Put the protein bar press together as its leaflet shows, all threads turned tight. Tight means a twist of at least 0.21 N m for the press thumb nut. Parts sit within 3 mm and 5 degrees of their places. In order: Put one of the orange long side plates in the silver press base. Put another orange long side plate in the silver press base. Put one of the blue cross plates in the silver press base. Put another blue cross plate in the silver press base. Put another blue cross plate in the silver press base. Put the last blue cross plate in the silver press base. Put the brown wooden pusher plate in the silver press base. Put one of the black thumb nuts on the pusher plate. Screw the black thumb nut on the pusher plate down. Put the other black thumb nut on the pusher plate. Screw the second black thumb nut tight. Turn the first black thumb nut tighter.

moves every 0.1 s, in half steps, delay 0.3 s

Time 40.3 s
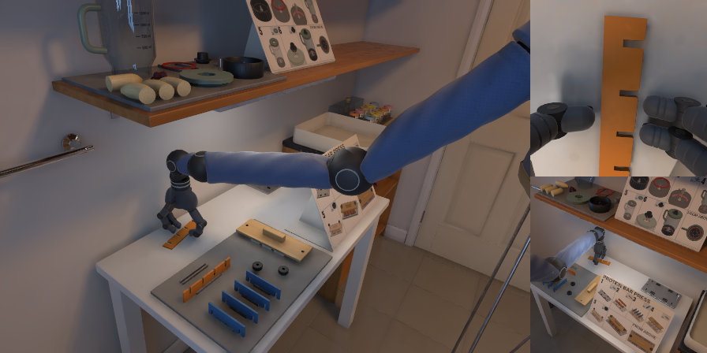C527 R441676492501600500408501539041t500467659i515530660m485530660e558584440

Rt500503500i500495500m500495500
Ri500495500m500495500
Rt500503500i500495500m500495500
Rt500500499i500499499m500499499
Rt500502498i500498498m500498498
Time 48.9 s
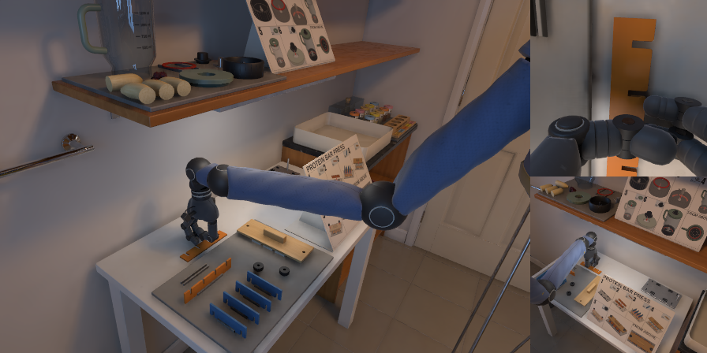C527 R464675474508599494420510559000t500530623i515532660m485532660e578601428

R511496491
R509496492
R506494494t500501501
R504490495t500501502
R503486498t500501503
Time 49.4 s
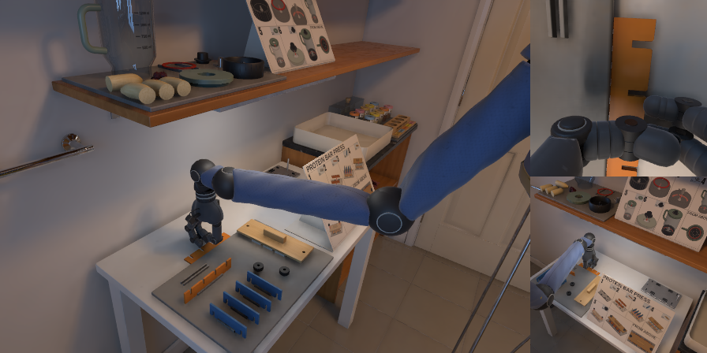C527 R467675472508599494420510559000t500531623i515533660m485533660e582603427

R505484497t500501504
R506486494t500501504
R506488494
R506488494
R506488494
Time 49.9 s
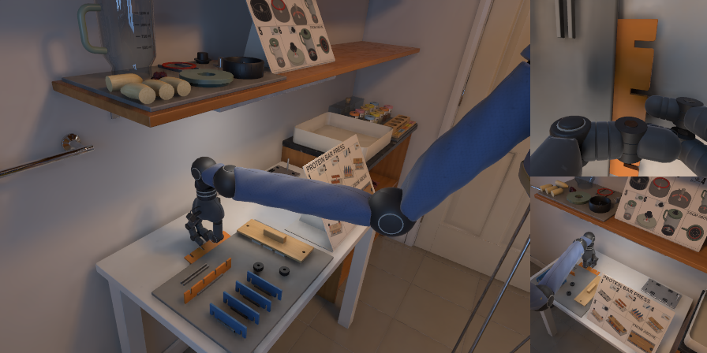C527 R468673472508599494420510559000t500533627i515534660m485534660e583604427

R508488493
R508490493
R508492493
R509492492
R509492492
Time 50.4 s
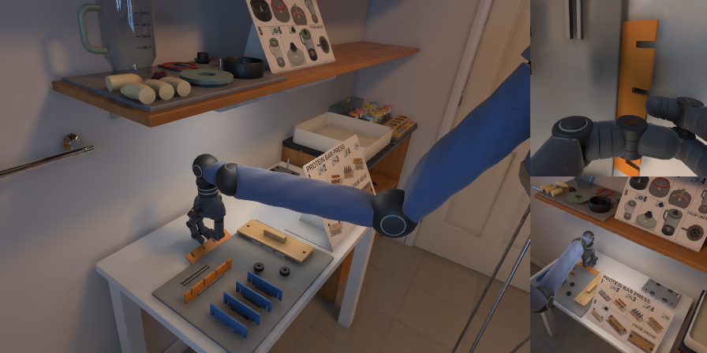C527 R469670471508600494420510559000t500533629i515534660m485534660e584605427

R509492492
R511494491
R510496490
R510496490
R511498491
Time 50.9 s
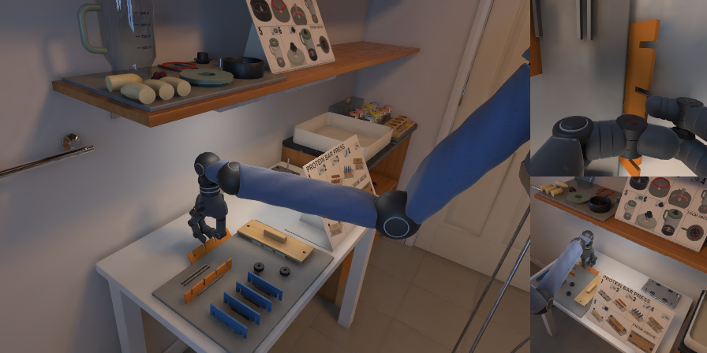C527 R471668470508600494420510559000t500533629i515534660m485534660e586606427

R513498490
R513500490
R513502490
R511502491t500499499
R508502493i500501501m500501501
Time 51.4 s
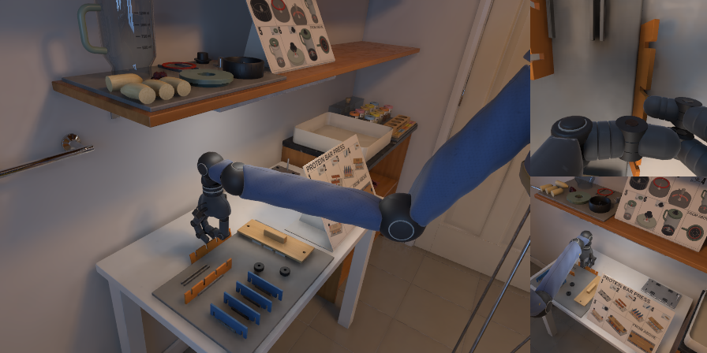C527 R473667468508600494420510559000t500533629i515532659m485532659e589607426

hold
R503500496
R503496496
R501490497
R501484497t500500498
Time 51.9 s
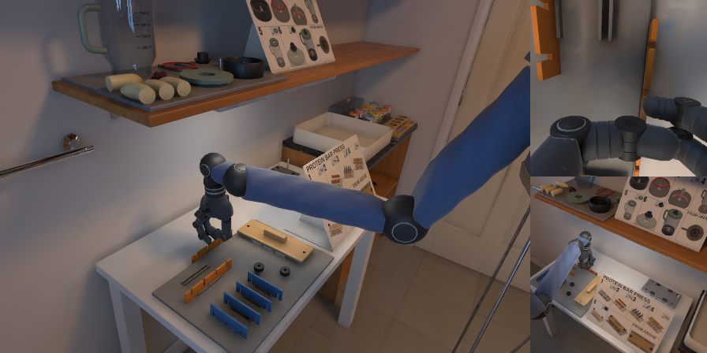C527 R475667467508600494420510559000t500532627i515532659m485532659e591608426

R501476497
R501468497
R501456497
R501448497t500500501
R502464499t500501503
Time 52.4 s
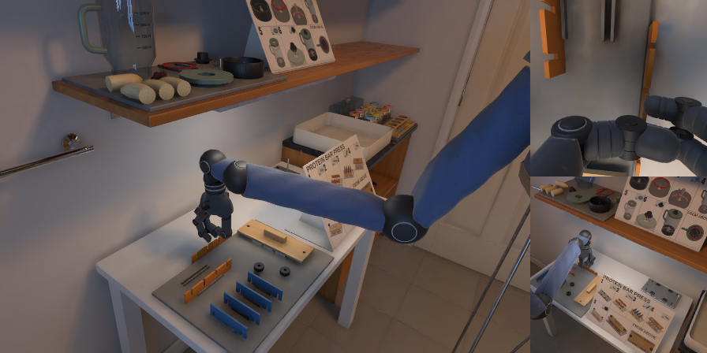C527 R475664467508599494420510559000t500532626i515532660m485533660e591608426

R502484499
hold
Rt500500498
Rt500499499
Rt500491517i500507507m500507507
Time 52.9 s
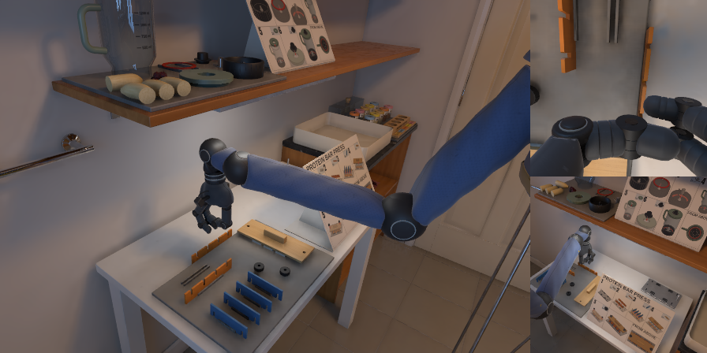C527 R475657467508599494420510559000t500533628i515532660m485533660e590607428

Rt500459547i500525517m500525517
Rt500413554i500545518m500544518
Rt500391531i500548510m500548510
Rt500419507
Rt500453493
Rt500481494i500504499m500504499
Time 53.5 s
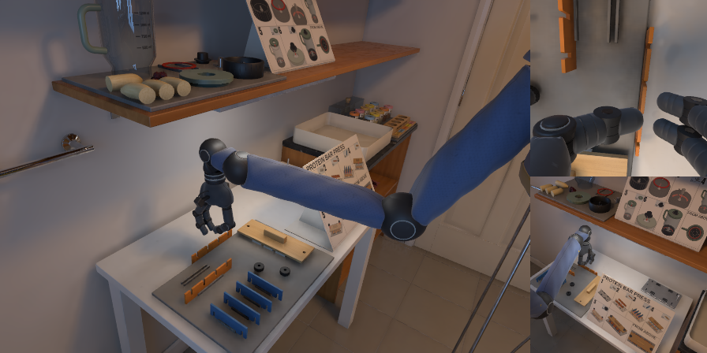C527 R475657467508599494420510559069t500476681i515567679m485567679e590607428

Rt500490497
Rt500501499i500496500m500496500
Rt500511499i500488500m500488500
Rm500488500
Rt500510499i500490500m500489500
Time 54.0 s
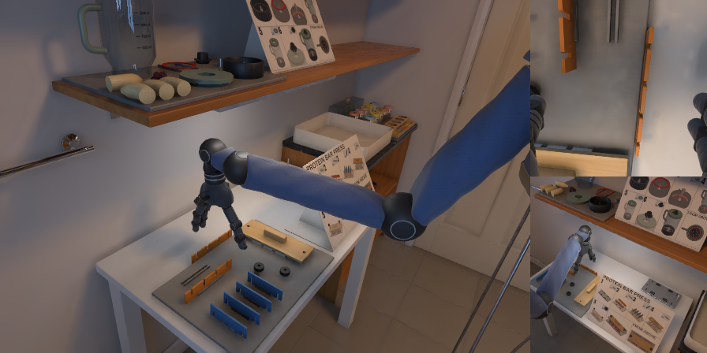C527 R475657467508599494420510559152t500408677i515590678m485590678e590607428

Rt500508499i500489499m500489499
Rt500507500i500489500m500489500
Rt500506500i500489500m500489500
Rt500507500i500488500m500488500
Rt500507500i500489500m500489500
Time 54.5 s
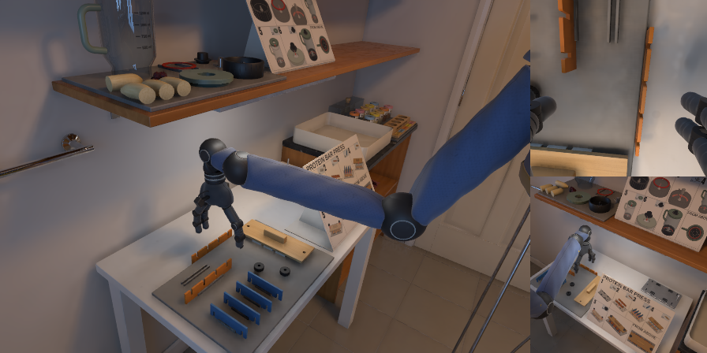C527 R475657467508599494420510559125t500424677i515572678m485571678e590607428

Rt500508500i500489500m500489500
Rt500509500i500488500m500488500
Rt500509500i500488500m500488500
Rt500509500i500488500m500488500
Rt500509500i500488500m500488500
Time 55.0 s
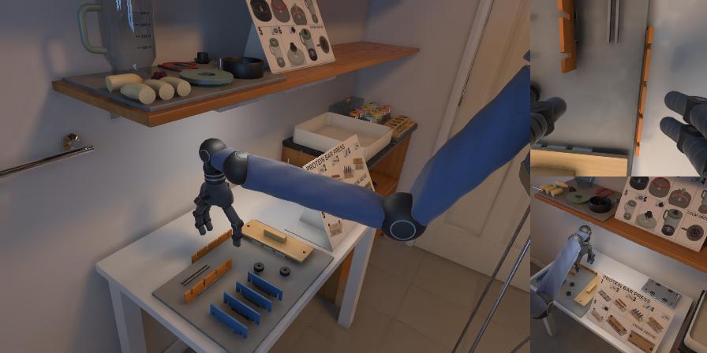C527 R475657467508599494420510559098t500435677i515555678m485555678e590607428

Rt500509500i500488500m500488500
Rt500511500i500488500m500488500
Rt500512500i500488500m500488500
Rt500512500i500495500m500494500
Rt500512500i500494500m500495500
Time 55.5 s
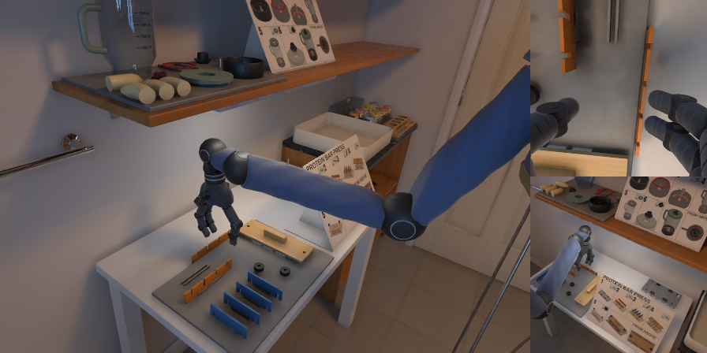C527 R475657467508599494420510559066t500449677i515537678m485537678e590607428

Rt500512500
Rt500501500i500498500
Rt500503499i500495499m500495499
Rt500504500i500499500m500499500
Rt500505500
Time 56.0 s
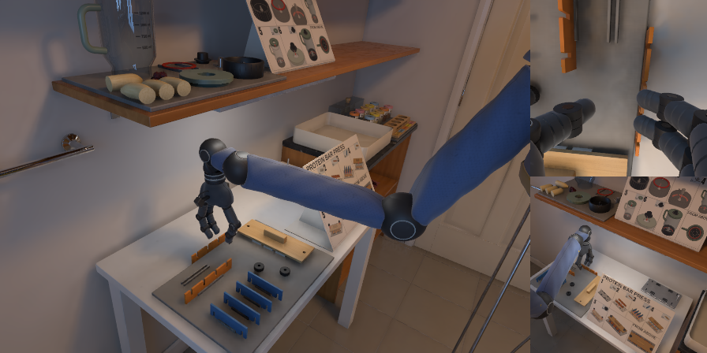C527 R475657467508599494420510559037t500467677i515527678m485527678e590607428

Rt500504500
Rt500503499i500498499m500498499
R498498497501500502500t500502500i500501500m500501500
R485502490505500504500
R471506482508498509500
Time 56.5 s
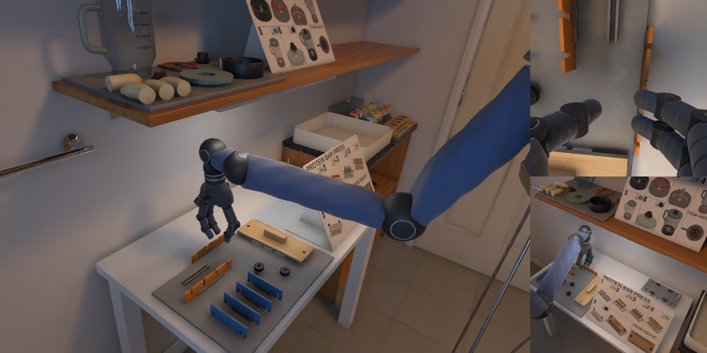C527 R475657467508599494420510559031t500471676i515525678m485525678e590607428

R456510474510498513500
R449512471512498516500
R460508477510500513500
R476504486505500509500
R490500494503500505500
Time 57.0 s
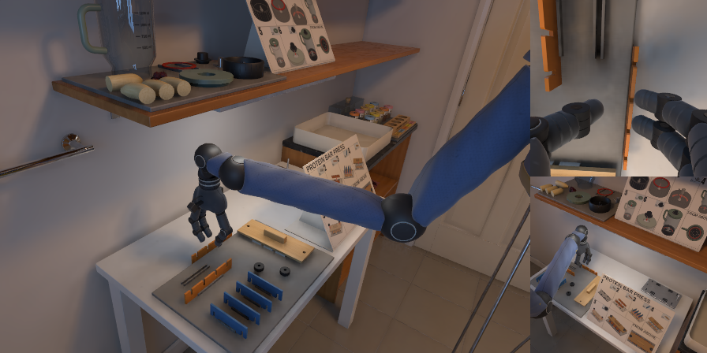C527 R467659463502600499419502558031t500472676i515526678m485526678e589607426

hold
hold
hold
hold
hold
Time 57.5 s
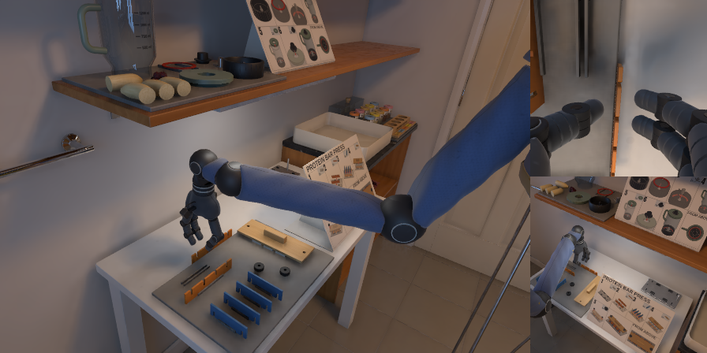C527 R462660461496600503419495558031t500472676i515526678m485526678e589607425

R502510499t500505500i500495500m500495500
R500522500498500501500
R502528499t500505500i500495500m500495500
R501526497t500505500i500495500m500495500
R501522497t500505500i500495500m500495500
R501512497t500505500i500495500m500495500
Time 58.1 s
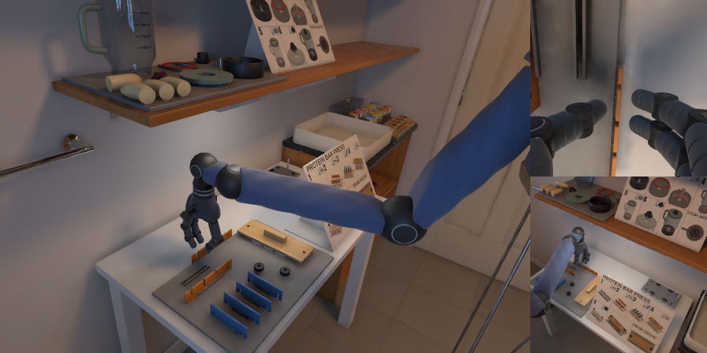C527 R462665462496600502419496558022t500477676i515521678m485521678e589607423

R501504497t500505500i500495500m500495500
Rt500505500i500495500m500495500
Rt500505500i500495500m500495500
Rt500505500i500495500m500495500
Rt500505500i500495500m500495500
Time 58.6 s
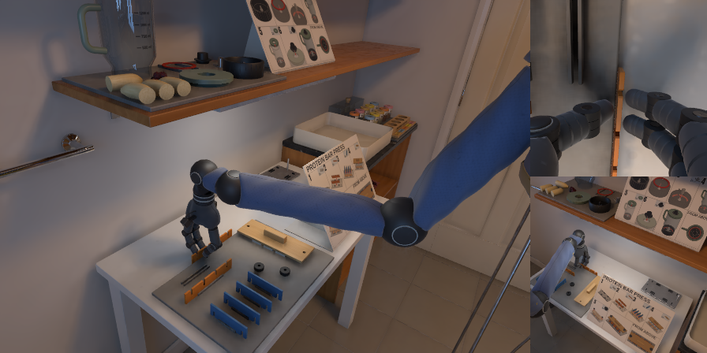C527 R462668461496600502419496558007t500485676i515514678m485514678e589608422

R502494499t500502499i500498499m500498499
R503480498t500506497i500495498m500495498
R502462499t500510495i500492496m500492496
R501446497t500512495i500491496m500491496
R501446497t500512495i500491496m500490496
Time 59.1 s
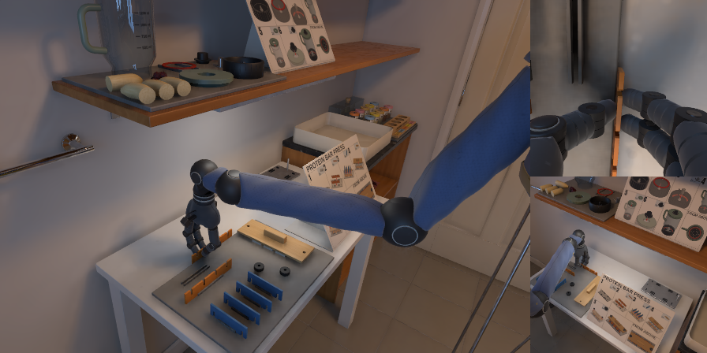C527 R462667461496600502419495558002t500487677i515511678m485511678e589608423

R501464497m500491496
hold
R502496499
hold
R502492499
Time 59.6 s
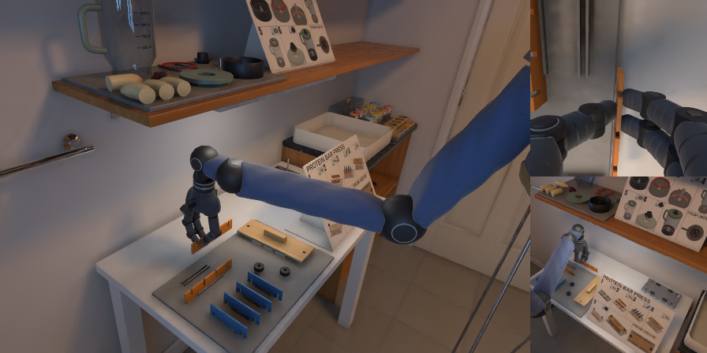C527 R462658461496600502419495558000t500488676i515511678m485511678e589607425

R499480503503500501500
R496464514504500503500
R493454541507500505500
R490452568513500507500
R488460596516500507500
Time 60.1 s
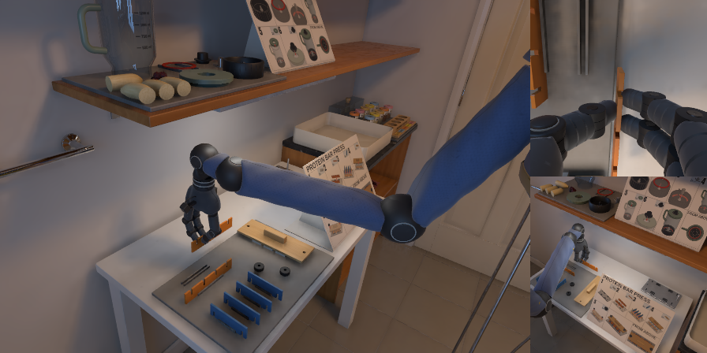C527 R462655463495600504419494558000t500488676i515511678m485511678e589607427

R487470615513502507500
R492482624511502503500
R494486625508502502500
R501490625507500501500
R508490624504500500500
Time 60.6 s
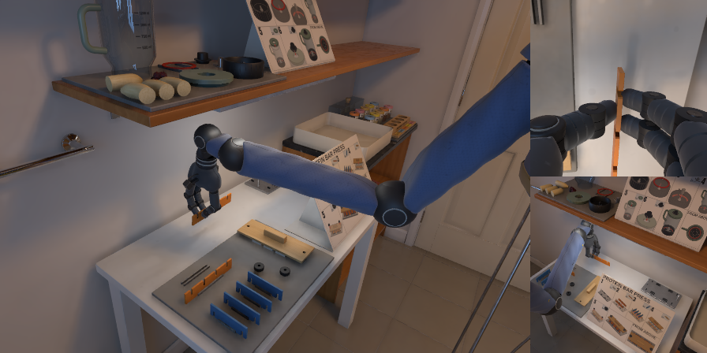C527 R459647489491599514420484557000t500488676i515511678m485511678e586603440

R517492624504502500500
R524492624
R533494621502502499500
R540494620501502497500
R545494617501502497500
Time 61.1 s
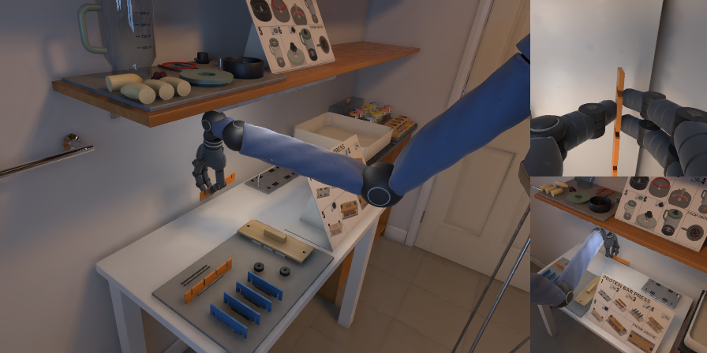C527 R461645522491598517420483558000t500488676i515511678m485511678e582596452

R555496614500502496500
R560496611498502497500
R566496610496502497500
R570498605495500498500
R572498604495500498500
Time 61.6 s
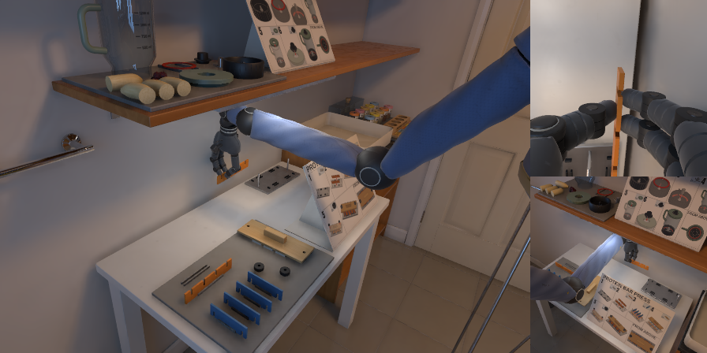C527 R474645553495599516421486559000t500488676i515511678m485511678e582590464

R574500603492502498500
R577502604492502498500
R576506599493500499500
R573512594493500499500
R551534563
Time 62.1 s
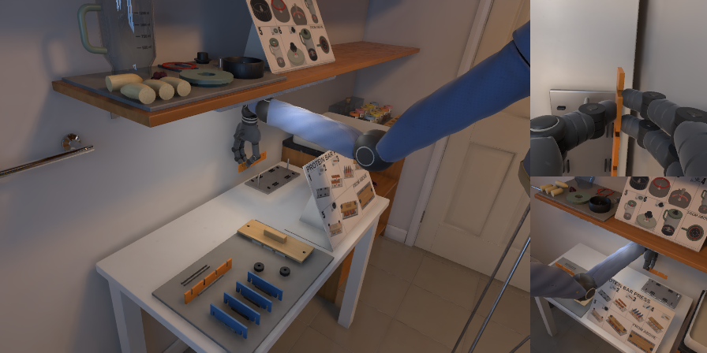C527 R493647581496600508421492561000t500488676i515511678m485511678e583582478

R523548528
R508546502500500500500
R503526496
hold
hold
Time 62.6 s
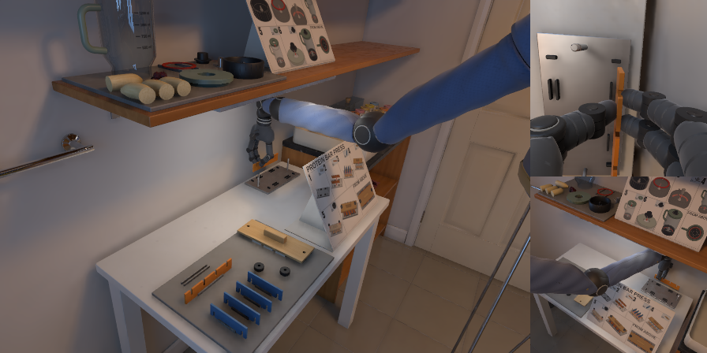C527 R504657596497600504421495561000t500488676i515511678m485511678e584574488

R501494497
R501496497
R501498497
R503510496502502499500
R504520495
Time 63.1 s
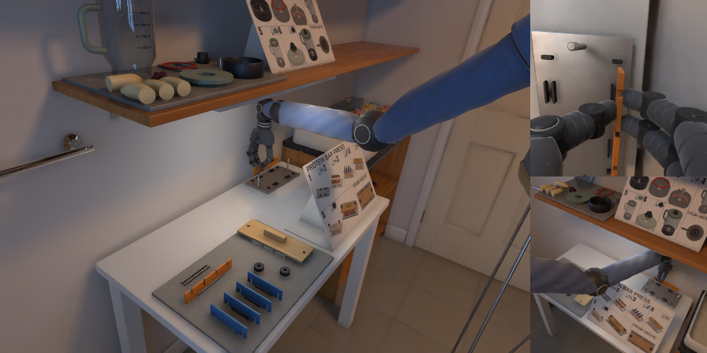C527 R504659596496600504421495561000t500488676i515511678m485511678e584574488

R504518495
R503508496
R503502496
R503502496
R503504496
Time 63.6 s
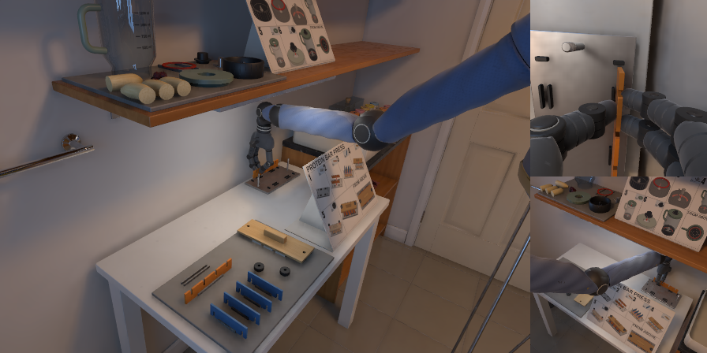C527 R504663595497600504421495562000t500488676i515511678m485511678e584574488

R501506497
R501506497
R503506496
hold
hold
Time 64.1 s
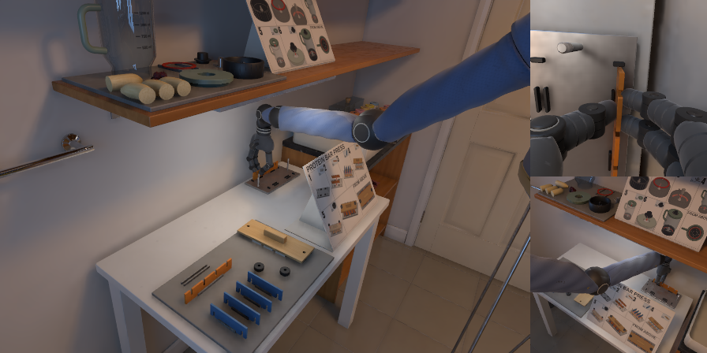C527 R504666595497600504421495562000t500488676i515511678m485511678e583573489

Rt500506497i500496498m500495498
R501496497t500499500i500499500m500499500
R503494496t500498500i500501500m500501500
R503490496t500497500i500503500m500503500
R504478495t500497500i500504500m500504500
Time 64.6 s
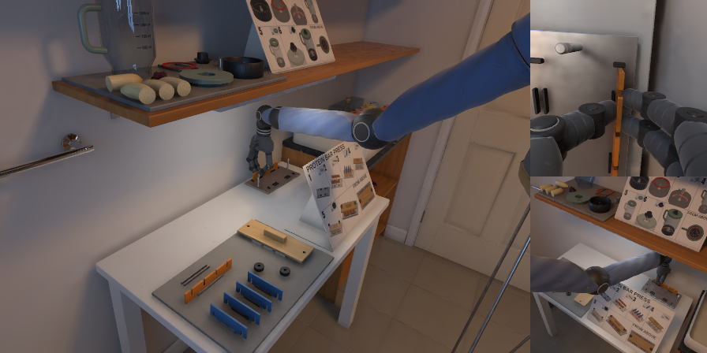C527 R504666595497600504421495562001t500488676i515511678m485511678e583573489

R508464493t500492500i500508500m500508500
R514454488t500488500i500512500m500512500
R515450485
R508454482i500507500m500507500
R497458474
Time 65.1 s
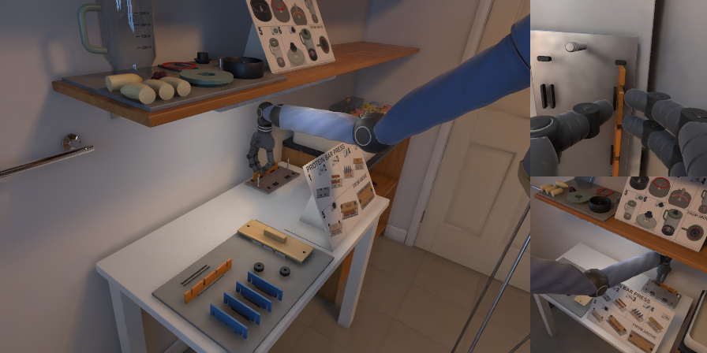C527 R506660594497600505422494562018t500479677i515519678m485519678e585577486

R482464448
R471468420
R457474394
R451478383
R442480379
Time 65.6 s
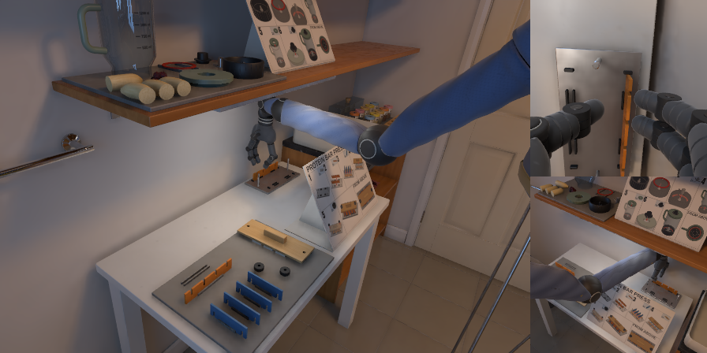C527 R504651586496600505422494562030t500473676i515526678m485526678e587582481

R438482381499498498500
R432484382
R431486385501498502500
R436484389509498511500
R444480396519498521500
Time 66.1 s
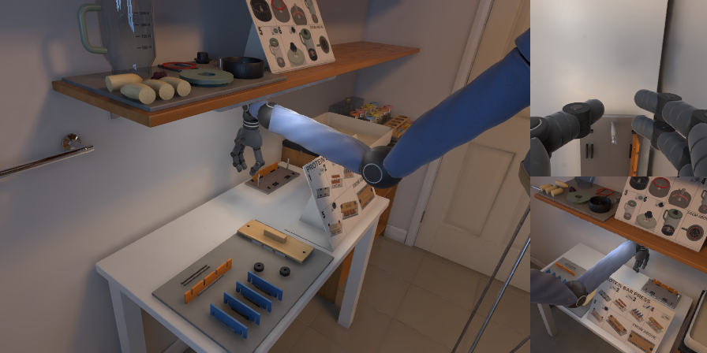C527 R488646554497600505421494561030t500473676i515526678m485526678e585593463

R456478405528498533500
R466474416536498544500
R475468422542498550500e606564427
R477462419541498553500e610556431
R475462402533496550500e596544435
